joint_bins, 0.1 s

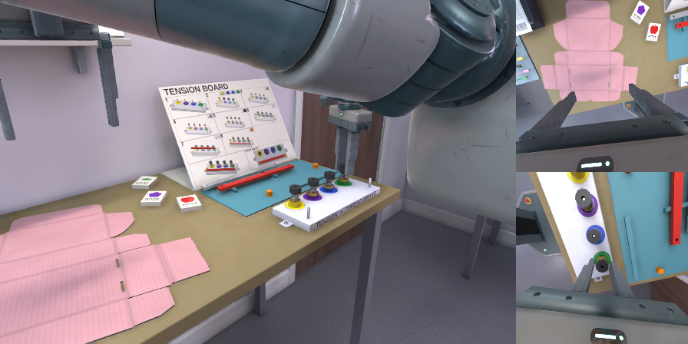R joints 85 44 -96 130 -98 85 -168, 457 -183 62, 0 0 -100, 96 -29 0, 36. L joints 137 74 -123 113 106 -97 36, 471 473 270, 0 0 -100, 0 -100 0, 128. Torso joints 675. Base. Camera -106 539 380, 75 -56 -35, -60 -80 0

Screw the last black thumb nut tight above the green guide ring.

128 128 128 128 128 128 128 1 128 128 128 128 128 128 128 255 128 128 128 128
